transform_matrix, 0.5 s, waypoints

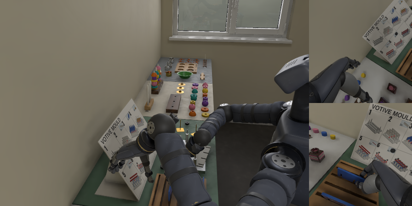R 451 142 53, -10 35 -93, 94 33 2, 0, tips 15 38 124, 16 55 125, 6 44 69, -10 41 61, -21 40 56. L 450 400 277, 0 0 -100, -100 0 0, 96, tips 15 12 123, 21 -106 124, 4 -106 125, -13 -107 122, -28 -104 102. Base. Camera 42 937 813, 48 -78 -41, -85 -52 -1
right matrix: -0.314 0.944 -0.104 0.451 0.878 0.330 0.345 0.142 0.360 0.017 -0.933 0.053; gripper: 0.000; thumb: 0.015 0.038 0.124; index: 0.016 0.055 0.125; middle: 0.006 0.044 0.069; ring: -0.010 0.041 0.061; little: -0.021 0.040 0.056
left matrix: 0.000 -1.000 -0.001 0.450 -1.000 0.000 0.000 0.400 0.000 0.001 -1.000 0.277; gripper: 0.096; thumb: 0.015 0.012 0.123; index: 0.021 -0.106 0.124; middle: 0.004 -0.106 0.125; ring: -0.013 -0.107 0.122; little: -0.028 -0.104 0.102
base: 0.000 0.000 0.000

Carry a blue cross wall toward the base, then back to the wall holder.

right matrix: -0.344 0.933 -0.108 0.451 0.869 0.360 0.340 0.141 0.356 0.023 -0.934 0.052; thumb: 0.015 0.042 0.123; index: 0.017 0.052 0.124; middle: 0.006 0.043 0.070; ring: -0.010 0.040 0.063
left matrix: 0.000 -1.000 -0.001 0.450 -1.000 0.000 0.000 0.399 0.000 0.001 -1.000 0.277
